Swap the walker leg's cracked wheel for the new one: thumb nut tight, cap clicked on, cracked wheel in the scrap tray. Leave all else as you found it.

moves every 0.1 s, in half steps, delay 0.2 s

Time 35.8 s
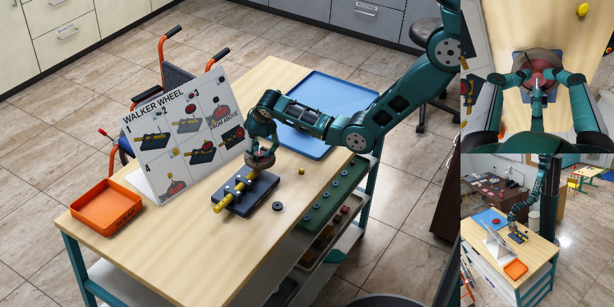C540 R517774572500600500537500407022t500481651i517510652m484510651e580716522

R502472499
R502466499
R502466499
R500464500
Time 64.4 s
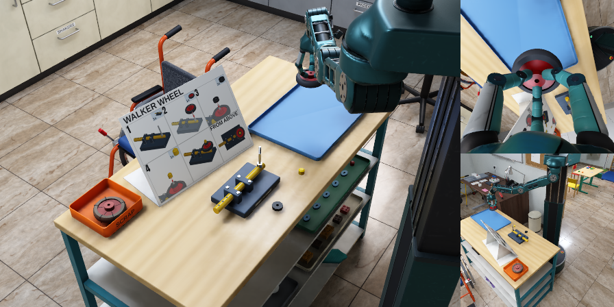C540 R562743638500600503488503401022t500482651i516509651m482511652e563686553

R500462500i472486481m531480477e500464500
R500464500i472486481m531480477e500466500
R499470498t499523487i472486481m531480476e499466498
R499476498t499523487i472486481m531480476e499464498
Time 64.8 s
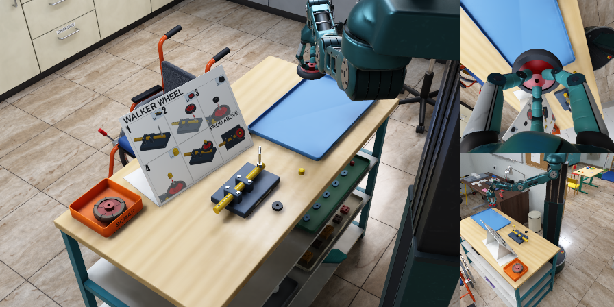C540 R562734639500600503488503401022t500482651i516509651m482511652e563678554

R499486498t499523487i472486481m531480476e500476500
R500494500t499524487i472486481m531480477
Rt499524487i472486481m531480477
Rt499524487i472486482m531480477
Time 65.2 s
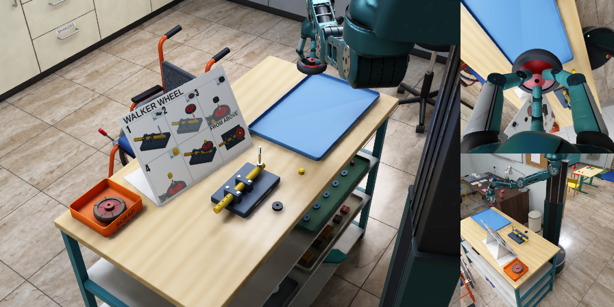C540 R562730638500600502488502401022t500482651i516509651m482510652e563671553

Rt499523487i472486482m531480477
Ri472486481m531480476
R497500495t499524487i471486481m531480476
R488504482t499524487i471486481m531480476
R476512463500498500500t499524487i471486481m531480476
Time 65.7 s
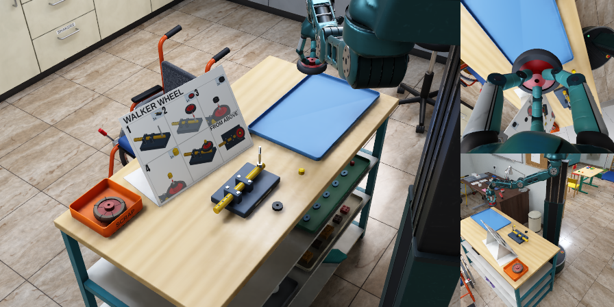C540 R562730639500600502488502401022t500482651i516509651m482510652e563671554

R462520443500496500500t499523487i471487481m531480476
R452524428t499523487i471487481m531480476
R447526419500498500500t499523487i472487481m531480476
R445528419500496500500t499523487i472487481m531480476
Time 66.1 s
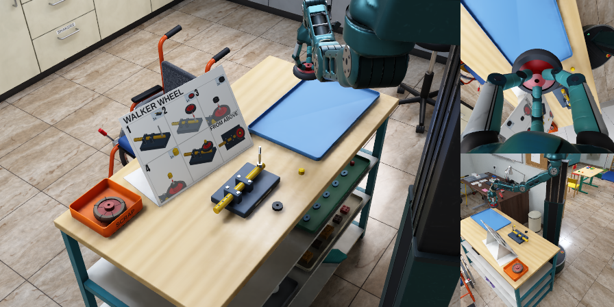C540 R557733631500600503490503401022t500482651i516509651m482510652e561683547

R445530419t499523487i472487482m532480476
R446528420498496501500t499523487i472487482m532480476
R446528420t499523487i472487482m532479476
R446528420497496499500t499523487i472487482m532479476
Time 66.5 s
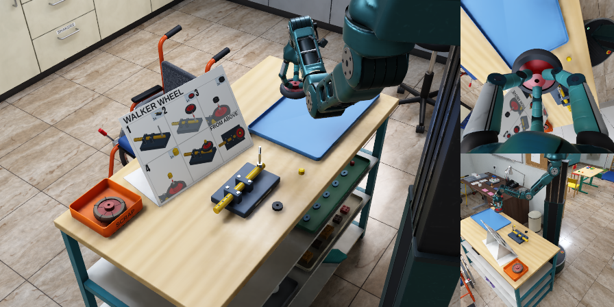C540 R547738616500600504492504400022t500482651i516509651m482510652e556700532

R445530419t499523487i472487482m532479476
R445530419500496500500t499523487i472487482m532479476
R445528419t499523487i472487482m532479476
R446528422498498501500t499523487i472487482m532479476
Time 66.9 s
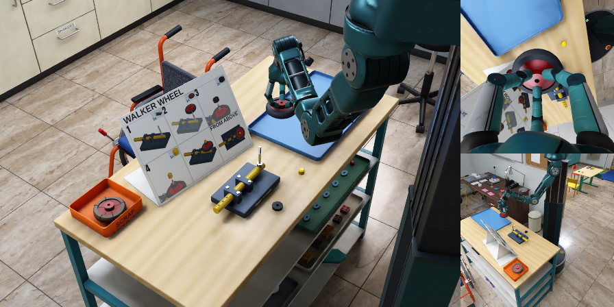C540 R534745596500600503494503400022t500482651i516509651m482510652e552709518

R451526426498496501500t499523487i472487482m532479476
R460522438t499523487i472487482m532479476
R470516457t499523487i472487482m532479475
R481510474t499523487i472487482m532479475
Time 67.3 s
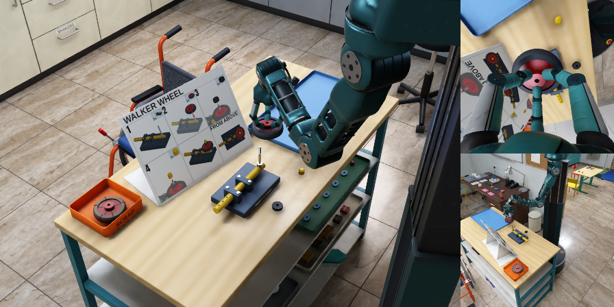C540 R522752579500600503497503400022t500482651i516509651m482510652e551715504

R490504485t499523487i472487482m532479476
R496502493t499523487i472487482m532479476
R499500498500498500500t499523487i472488482m532479475
Rt499523487i472488482m532479475
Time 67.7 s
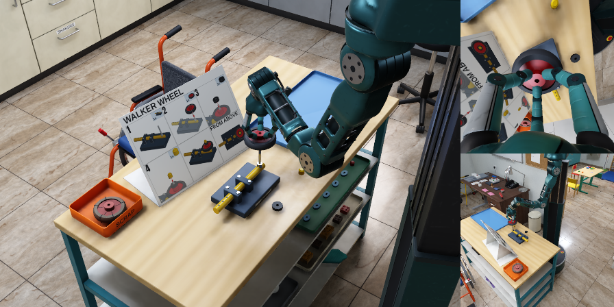C540 R517754572500600503497503400022t500482651i516509651m482510652e551717500

Rt499523487i472488482m532479475
R500498500t499523487i472488482m532479475
R501502502t499523487i472488482m532479475
R503510501500500504500t499523487i472488482m532479475
R504516503501500506500t499523487i472488482m532479475
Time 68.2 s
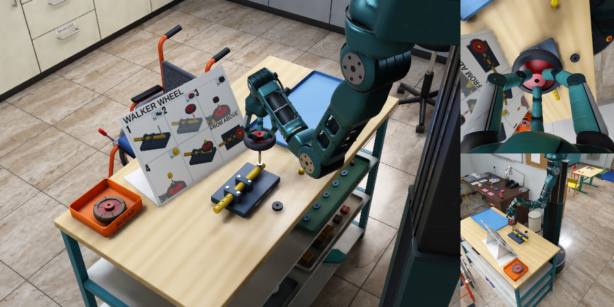C540 R517754572500600503498503400022t500482651i516509651m482510652e551717500

R503518501t499523487i472488482m532479475
R502514499t499523487i472488483m532479475
R500508500t499523487i472488483m532479475
Rt499523487i472488483m532479475
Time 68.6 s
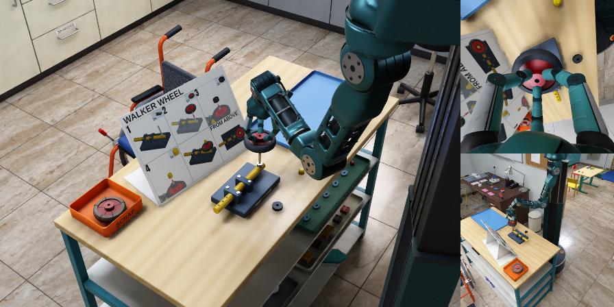C540 R517757573497600503498503400022t500482651i516509651m482510652e552717499

Rt499523487i472488483m532479475
Rt499523487i472488483m532479475
R501502497t499523487i472488483m532479475
R501512497t499523487i472488483m532479475
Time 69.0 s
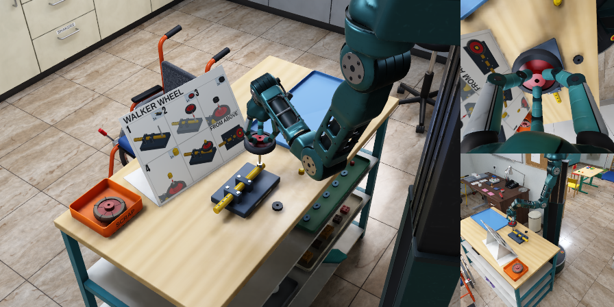C540 R517759573497600503498503400022t500482651i516509651m482510652e552717498

R500520500t499523487i472488483m532479475
R500522500t499523487i472488483m532479475
R500520500t499523487i472488483m532479475
R500516500t499523487i472488483m532479475
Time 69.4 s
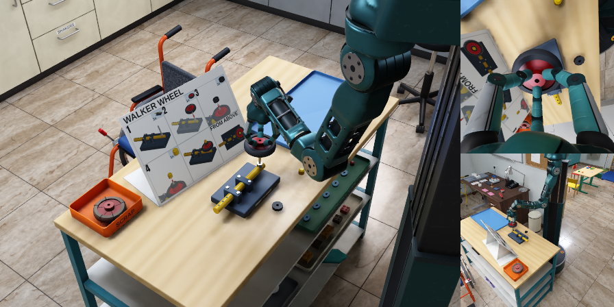C540 R517762572497600503498503400022t500482651i516509651m482510652e552718498

R500512500t499523487i472488483m532479475
Rt499523487i472488483m532479475
Rt499523487i472489483m532479475
Rt499523487i472489483m532479475
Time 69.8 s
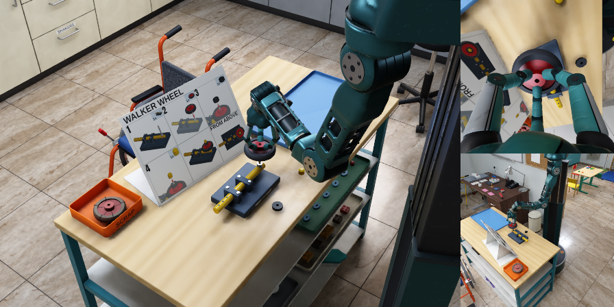C540 R517765572497600503498503400022t500482651i516509651m482510652e553718497

Rt499523487i472489483m532479475
R500504500t499523487i472489483m532479475
R500514500t499523487i472489483m532479475
R500524500t499523487i472489483m532479475
R500530500t499523487i473489483m532479475
R501530497t499523487i473489483m532479474
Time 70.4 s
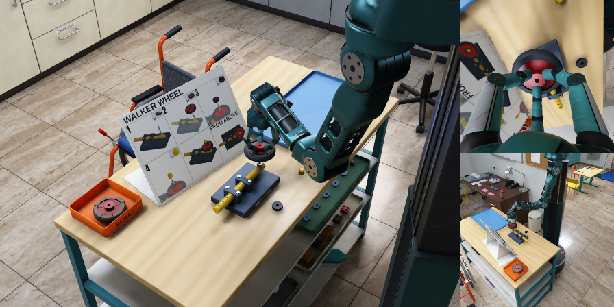C540 R517767572497600503498503400022t500482651i516509651m482510652e553718497

R499524498t499523487i473489483m532479474
R500518500t499514493i483493491m521486487
R500510500t500503499i497499499m504497499
R500504500t500499500i501500500m499500500
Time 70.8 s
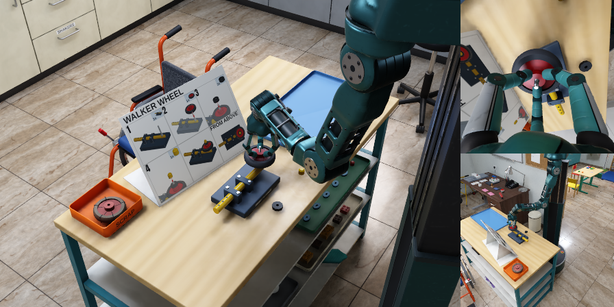C540 R517773572497600503498503400022t500482651i516509651m482510651e553718497

R500502500500502500500t500499500i501501500m499501500
R502500499500504500500t500499499m499501499
Rt500498500i502501500m499501500
R499500498t500493500i506504500m495503500
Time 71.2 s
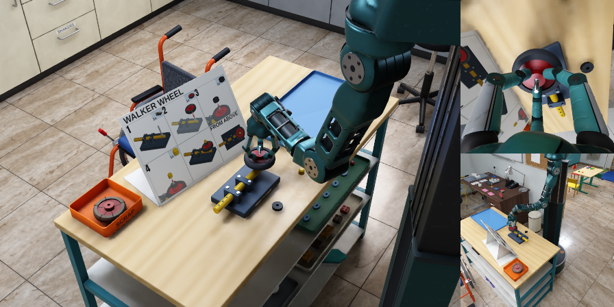C540 R517774573497600503498503400026t500480652i518510652m480512652e553718497

Rt500492500m494503500
Rt500494500m496502500
R500500500i503502501
R500494500t500499501
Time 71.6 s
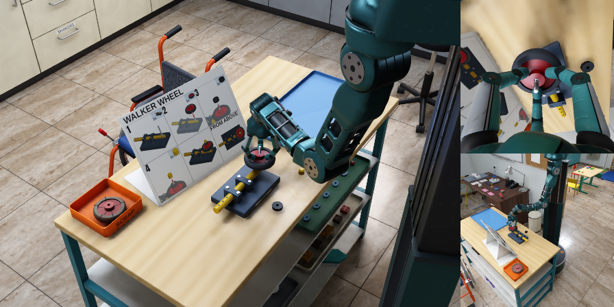C540 R517774572497600503497503400037t500473652i522513652m476514652e553718497

R500478500
R500460500
R502442499
R503438494
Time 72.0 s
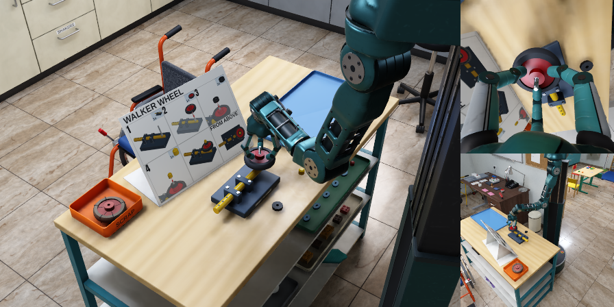C540 R517772572497600504497503400042t500471652i525514652m475515652e553718497

R507454483500496500500
R511478467497492499500
R519506447497488499500
R525528429498486496500
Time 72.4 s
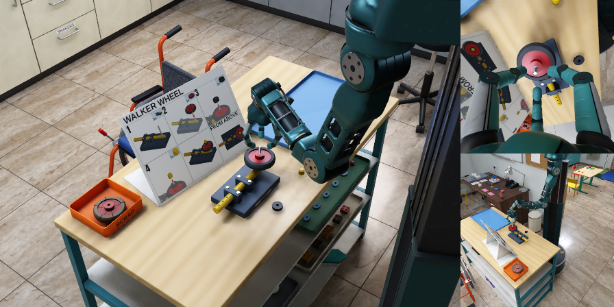C540 R518761571497600504498504400042t500471653i525514652m475515652e553718496

R530542418498484496500
R531550415496482497500
R530562418496484497500
R525572429497486499500
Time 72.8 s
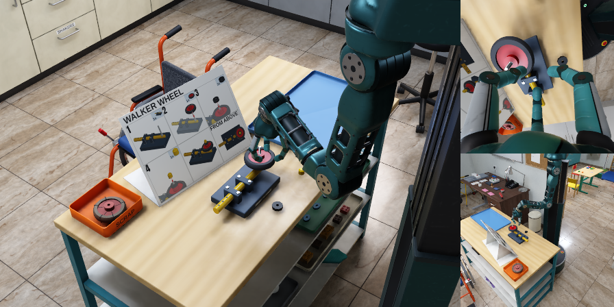C540 R523765556499600502508502400042t500471653i525514652m475515652e561721483

R520580448499488498500
R513578466499492498500
R506562481
R503542494
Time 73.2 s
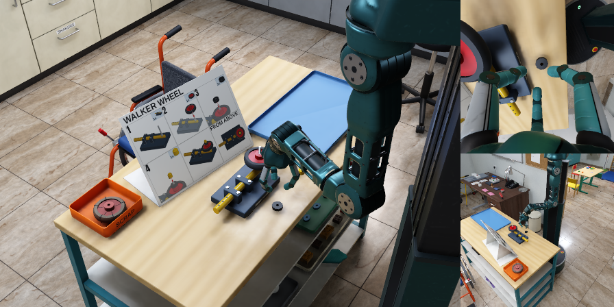C540 R529780541500600500519500402042t500471653i525514652m475515652e570721470

R500522500
R500510500
hold
hold
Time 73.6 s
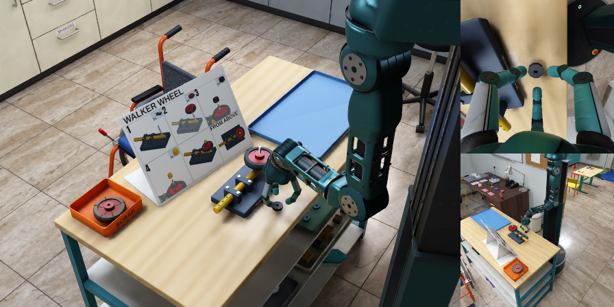C540 R530790538501600500520500402042t500471653i525514652m475515652e571721469

hold
R498504501500502500500
R499510503500506500500
R498520501
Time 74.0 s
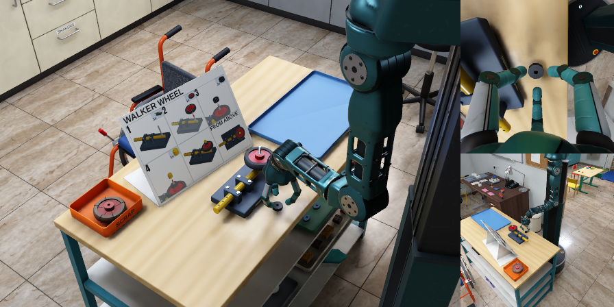C540 R530791538500600500520500402042t500471653i525514652m475515652e571721469

R500528500t500503500i498499500m502499500
R500526500t500505500i496498500m503498500
R500520500t500505500i496497500
R500512500t500505500i496497500m504498500
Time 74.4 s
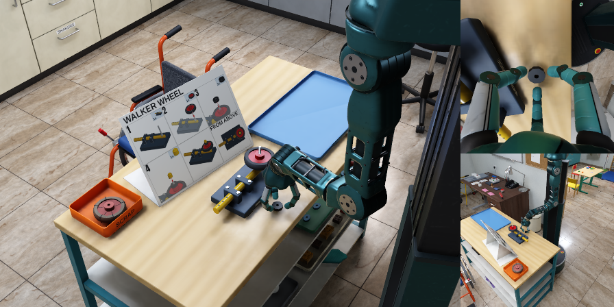C540 R530796539501600500518500402040t500472653i524514652m475514652e570721470

Rt500505500i496497500m503498500
Rt500505500i496497500m504498501
Rt500501499i499499499m501500500
Rt500510495i487492493m513493494
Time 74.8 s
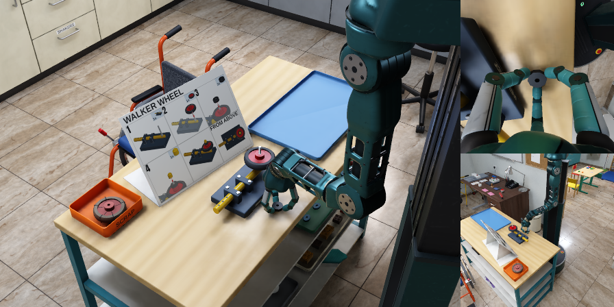C540 R529798539500600500518500402030t500478653i520512653m478512652e570721470

Rt500520490i475486485m524486485
R500498500t500527485i468482478m532482478
R500482500m530483479
R499462503i471483479m529483480
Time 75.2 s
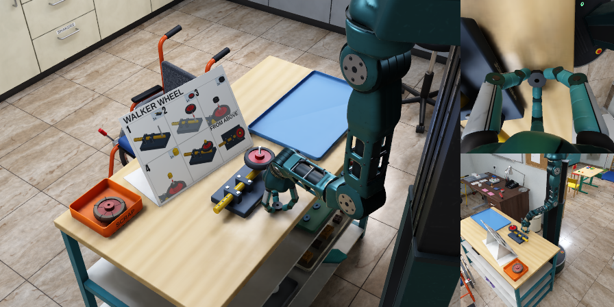C540 R530798539500600500518500402026t500479652i518510652m481511651e570721470

R498438508
R494420515m529483481
R488412529500498500500
R483412544498496501500
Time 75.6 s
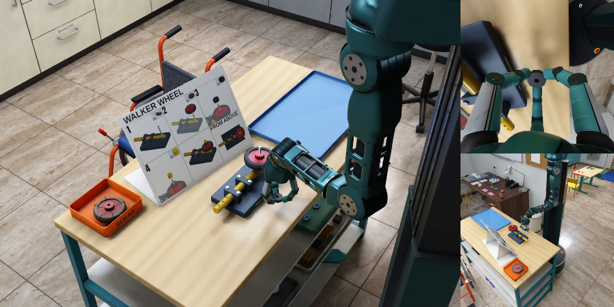C540 R529790540500600500518500402026t500479652i518510651m481511651e571721469

R478416555498494501500
R475424563500492500500
R474430569499492498500
R473436572499494498500
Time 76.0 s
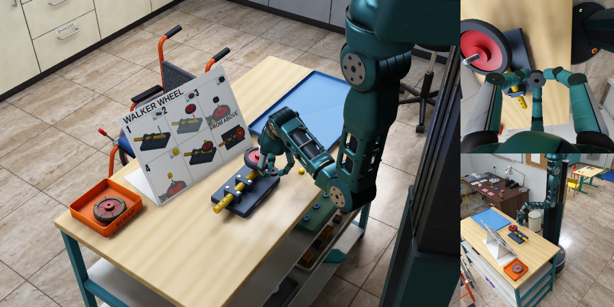C540 R526771548499600500520500402026t500479652i518510651m481511651e566722476

R473446572500492500500
R475460568500492500500
R480486552500492500500
R487510534500492500500
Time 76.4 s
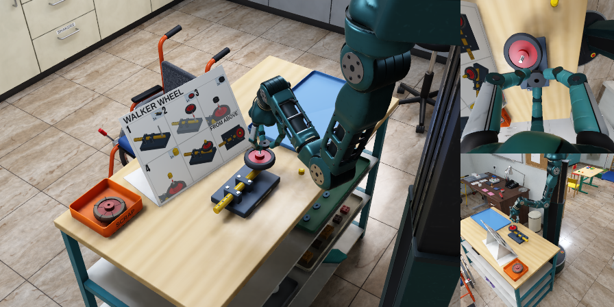C540 R520757563500600500526500404026t500479652i518510651m481511651e556719492

R493524520
R498526508503496501500i472482480m528482481
R499520503
R500512500i472482480m528482481
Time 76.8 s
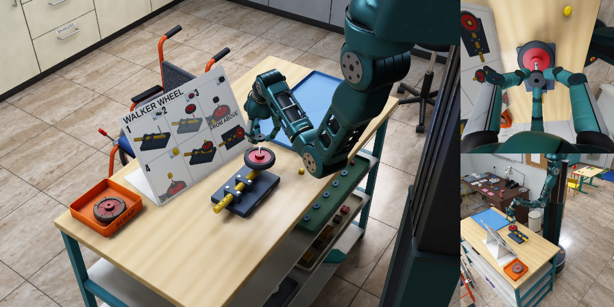C540 R517759572500600499531499405026t500479652i518510651m481511651e553717500

Ri472482480m528482481
Ri472482480m528482481
Ri472482480m528482481
Ri472482480m528482481
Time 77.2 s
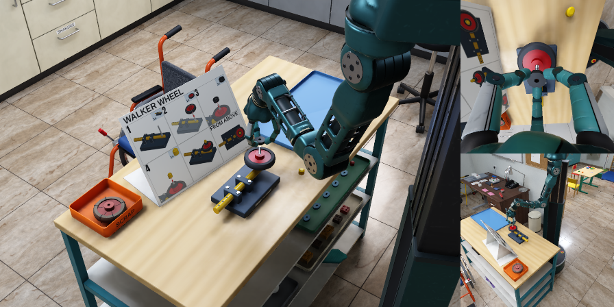C540 R517761572500600500532500405026t500479652i518510651m481511651e553717499

R499502498i472482480m528482481
R501506497503500501500i472482480m528482481
R502512499505500504500i472482480m528482481
R502514499505500504500i472482480m528482481
R502514499i472482480m528482481
R500514500503500501500i472482480m528482481
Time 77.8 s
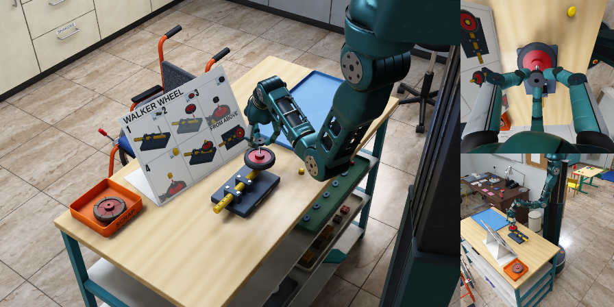C540 R517762572499600502532502405026t500479652i518510651m481511651e554718498

R500512500i472482480m528482481
Ri472482480m528481481
R500502500i472482480m528481481
Ri472482481m527481481
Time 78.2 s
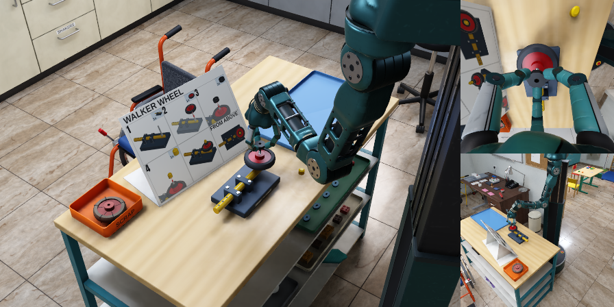C540 R517765572498600504532504405026t500479652i518510651m481511651e555718496

Ri472481481m527481481
R500500500t500525486i474482482m526482482
R500510500t500523488i477484485m523484485
R499518498t500521489i479485486m521485487
R499520498t500520490i480485488m520485488
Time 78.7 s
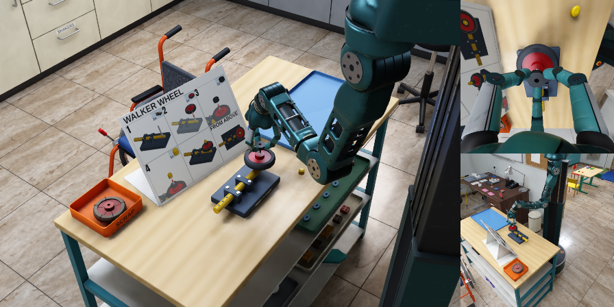C540 R517765572498600504532505405026t500479652i518510651m481511651e555718496

R500520500500506500500t500519491i481486489m518486489
R499514498500542500500i482486489m518486489
R499504498499580498500t500518491i483486489m517486490
R498502496499600498500i483487490m516487491
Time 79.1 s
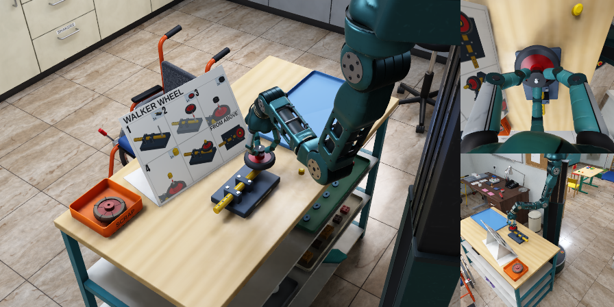C540 R517770572498600504531504405026t500479652i518510652m481511651e555719495

R498502496500608500500i484487490m516487490
R497502499500610500500t500518492i484487491m516487491
R497502499500608500500t500515493i486489492m514489492
R499502498499574498500t500506497i494495497m506495497
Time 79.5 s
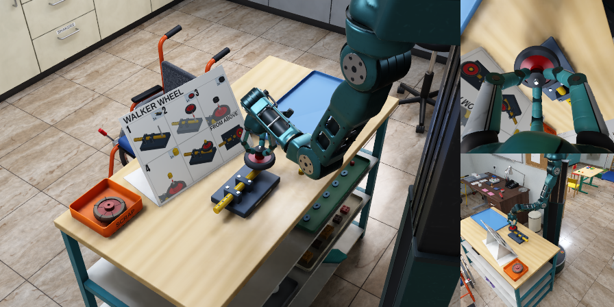C540 R517770572500600504464504407026t500478652i518510651m481511651e549716500

R499502498499528498500t500499500i500500501m500500501
R500500500496486502500t500499500i501500500m499500500
R501498502493458504500t500499500i501501500m499501500
R501498502495464503500t500498499i502501499m498501499
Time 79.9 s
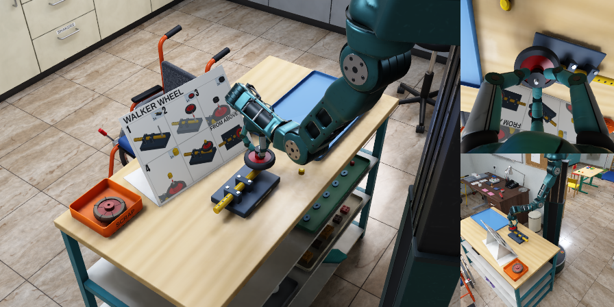C540 R517770572502600503422504438028t500477652i519511652m480511651e542712507

Rt500496500i504502500m496502500
R500500500t500492500i507504500m494503501
R500500500500500500500t500494500
Rt500497500
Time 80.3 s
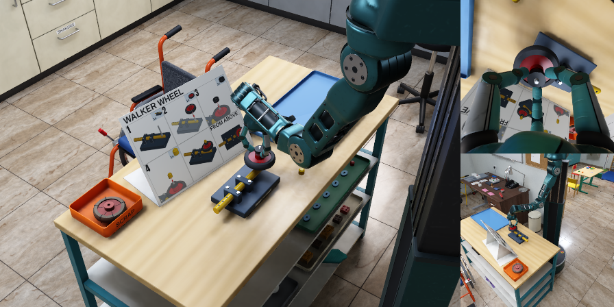C540 R517770572500600500437500422034t500474652i521512652m478513651e544713505

hold
R503500510
R503500526
R494500522
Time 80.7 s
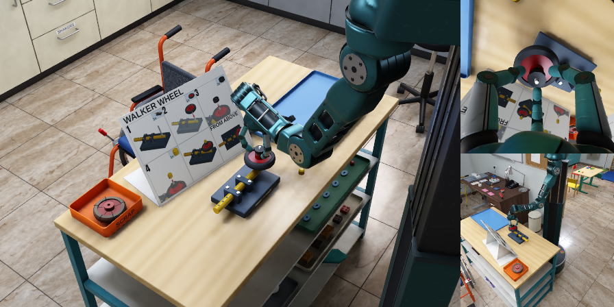C540 R517770572500600500437500422045t500469652i527516652m474515652e544713505

R477498503
R468498499
R463500507i496498500
R469500494i495497499
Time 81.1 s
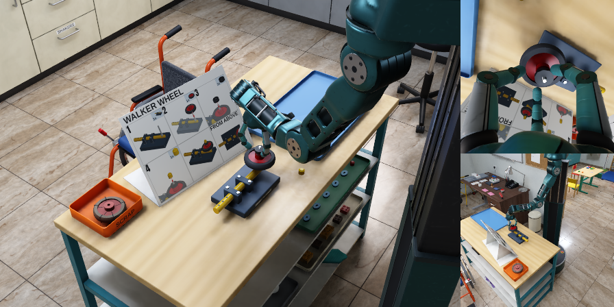C540 R516770576500600500437500422048t500469652i530517653m474515652e543711508

R480498468i493496499
R503500464i496498499
R524500482i499500500
R535502488i501501500
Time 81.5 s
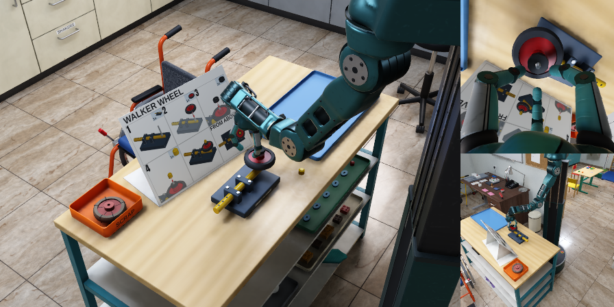C540 R509770573500600500437500422045t500469652i527516652m474515652e540711508

R536502478
R527502470t500504499
R514502463t500506499
R519502476t500507499
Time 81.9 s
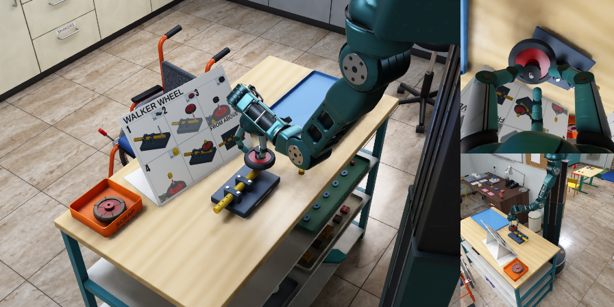C540 R515769570500600501437500422048t500465653i527515652m474515652e544714503

R535502502
R528500521
R502500529t500499500
R493500533t500498500
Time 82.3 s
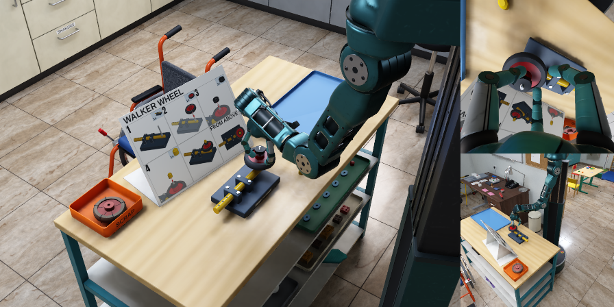C540 R519770565500600500437500422045t500470653i527516652m474515652e548716499

R499500539
R513500536
R524500528t500499500
R510500527m505497498
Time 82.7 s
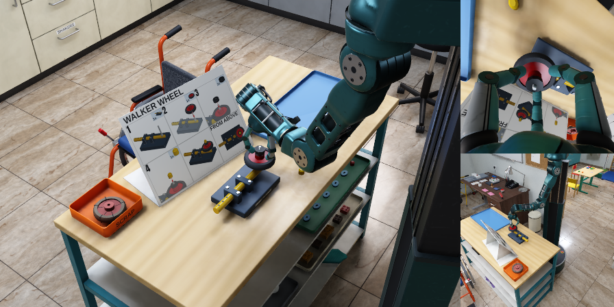C540 R520770572500600500437500422048t500469652i527516652m469518653e546714504

R482500530m507496498
R469498514
R473500487m501500500
R473502476m499501501
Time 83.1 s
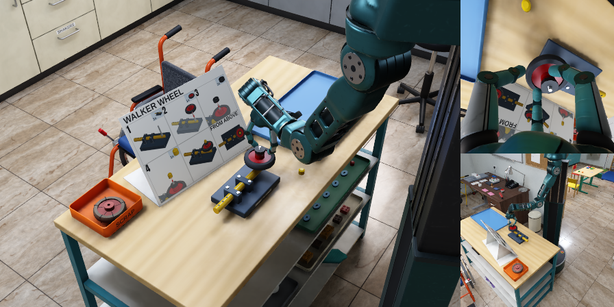C540 R521770579500600500437500423046t500469652i527516652m473516652e545712509

R466500480
R464500492i497498500
R463500507i496497499
R470500496i495497499
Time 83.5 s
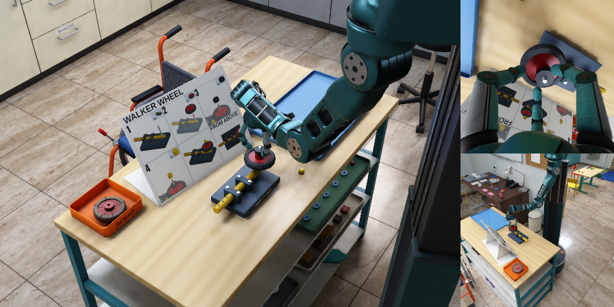C540 R516770575500600500437500422048t500468652i530517653m474515652e543712508

R484500470i495497499
R506500465
R524498482i501500500
R535500488
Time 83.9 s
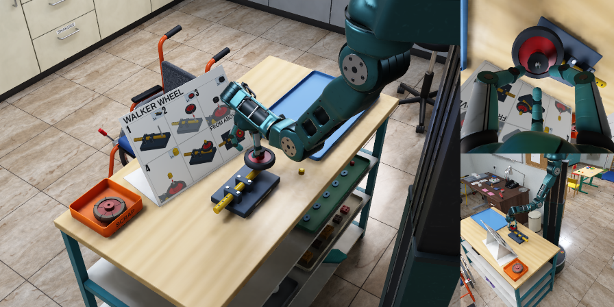C540 R509770573500600500437500422045t500468652i527515652m473515653e540711508

R534502479t500503499
R525502471t500505499
R515502465t500506499
R521502475t500507499
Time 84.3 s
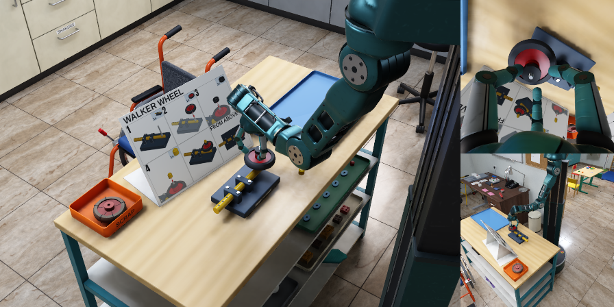C540 R515770570500600501437500422048t500464653i527516652m473515653e544714503

R536500499t500508498
R527500520t500504499
R502502529t500499500
R493500533t500497501
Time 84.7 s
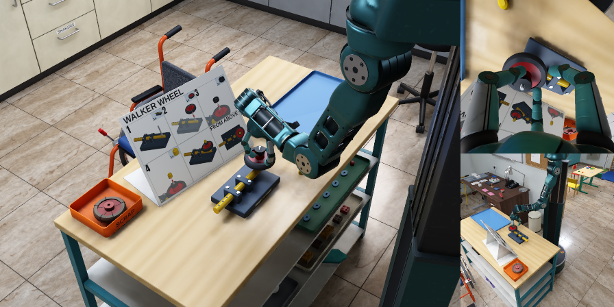C540 R520770566500600500437500422044t500471652i527516652m473515653e548716499

R500500538
R513500536
R525500530m504498498
R516500521m506497498
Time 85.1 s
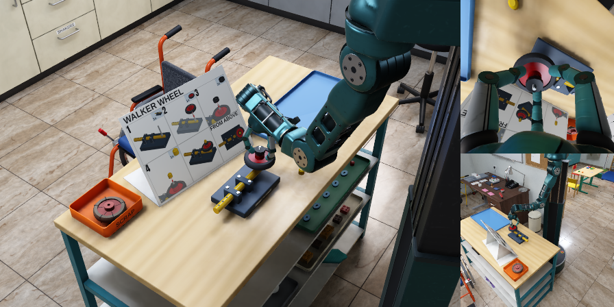C540 R520770572500600500437500422048t500469653i527516652m469518654e547714504

R498500517m507496498
R488498511m507496498
Rm502499500
Rm499501501
